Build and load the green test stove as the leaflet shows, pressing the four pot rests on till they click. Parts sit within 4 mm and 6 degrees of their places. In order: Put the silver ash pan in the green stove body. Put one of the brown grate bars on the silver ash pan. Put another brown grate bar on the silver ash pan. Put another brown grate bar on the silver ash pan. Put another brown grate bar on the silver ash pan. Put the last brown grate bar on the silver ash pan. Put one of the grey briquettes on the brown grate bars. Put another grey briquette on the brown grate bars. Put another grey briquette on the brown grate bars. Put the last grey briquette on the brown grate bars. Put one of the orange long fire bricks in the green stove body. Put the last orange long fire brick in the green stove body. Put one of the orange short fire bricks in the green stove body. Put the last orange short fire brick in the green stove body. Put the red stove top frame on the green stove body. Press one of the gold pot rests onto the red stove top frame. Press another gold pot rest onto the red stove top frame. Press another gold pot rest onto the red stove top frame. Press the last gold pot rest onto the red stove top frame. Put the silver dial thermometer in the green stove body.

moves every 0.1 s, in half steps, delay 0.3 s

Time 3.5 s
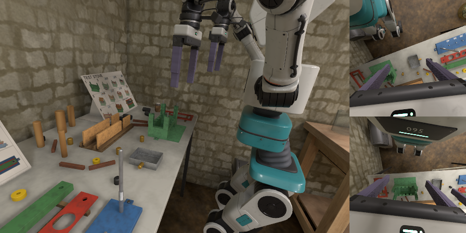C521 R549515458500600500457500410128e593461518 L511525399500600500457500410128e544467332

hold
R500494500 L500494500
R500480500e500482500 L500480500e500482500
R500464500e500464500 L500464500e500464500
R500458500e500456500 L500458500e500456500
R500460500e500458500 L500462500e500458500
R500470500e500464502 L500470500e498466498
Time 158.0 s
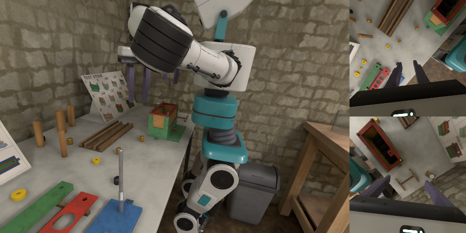C521 R497543527500600500446500584122e548487582 L473543396500600500585500553040e496497328

L475526411492514497500
L472530403489514495500
L472530401489516495500
L472530401489516495500
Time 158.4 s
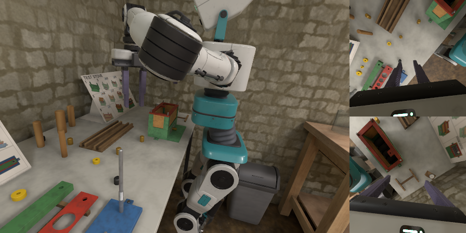C521 R497543527500600500446500584122e548487582 L471546387502600497588500548040e501500324

L472530399490516497500
L472530401490516497500
L472530401488516498500
L472530401488516498500
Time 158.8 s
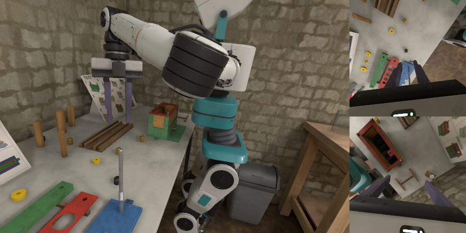C521 R497543527500600500446500584122e548487582 L465553365505599490593499537040e511505318

L470528401488516500500
L468528402488516500500
L470530401488516500500
L468530402488516500500
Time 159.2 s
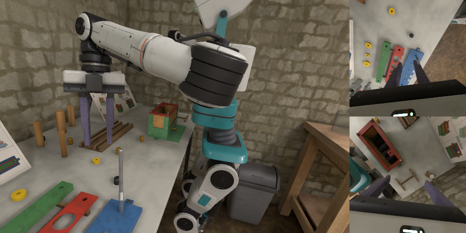C521 R497543527500600500446500584122e548487582 L459560343506598482597499526040e517507316

L468528402488516502500
L468528402488518502500
L468528402488518502500
L466530402488516502500
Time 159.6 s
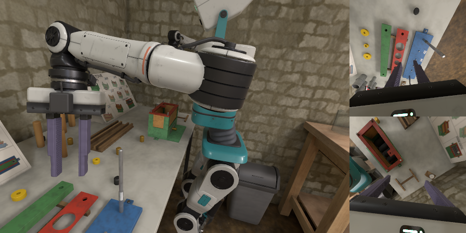C521 R497543527500600500446500584122e548487582 L452567321505596473599499514040e520508315

L466530402488516502500
L466528404488516502500
L464528404488516504500
L464528402488516504500e475500508
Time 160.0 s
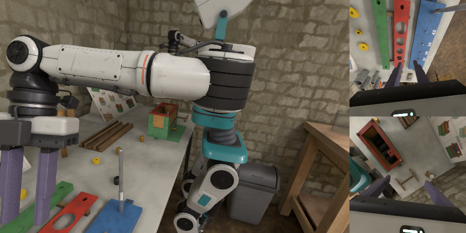C521 R497543527500600500446500584122e548487582 L446573299501594465600499502040e520509315

Re500494498 L464528404488518504500e469500510
L464530404488518504500e461506512
L463530408488516504500e456512520
L470534431493512505500
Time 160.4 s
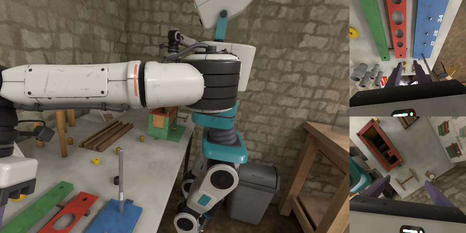C521 R497543527500600500446500584122e548487582 L439579277497591458599499490040e515509317

L480542456495508505500
L487546478
L491542495
L494524501
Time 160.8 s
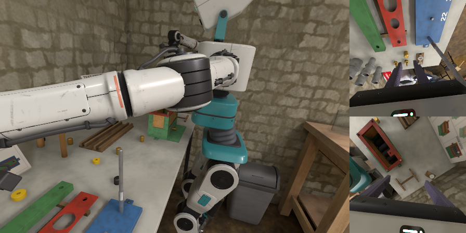C521 R497543527500600500446500584122e548486582 L433587257490588453598499479040e506512321

hold
L500500502
hold
hold
